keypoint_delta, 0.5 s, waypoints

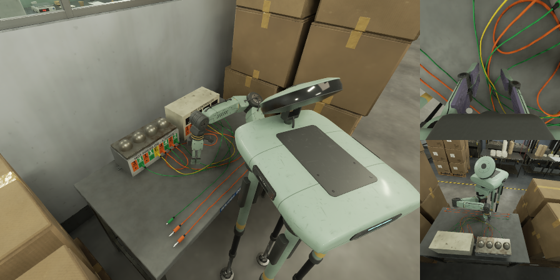R -57 852 813, -10 100 -1, -16 -1 99, 44. Base. Camera 952, 2 67 75, 100 -3 0

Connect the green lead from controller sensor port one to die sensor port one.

R439501307537499503483500481 B500500500
